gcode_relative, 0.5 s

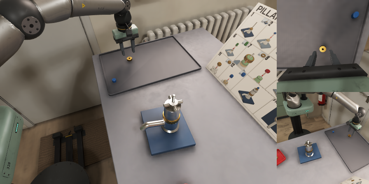R 645 374 62, 0 0 -100, -100 -8 0, 43. Base. Camera 527 -292 530, 13 63 -76, 95 -31 -9

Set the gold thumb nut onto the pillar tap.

G91 G1 X-0.1 Y0.9 Z-15.6
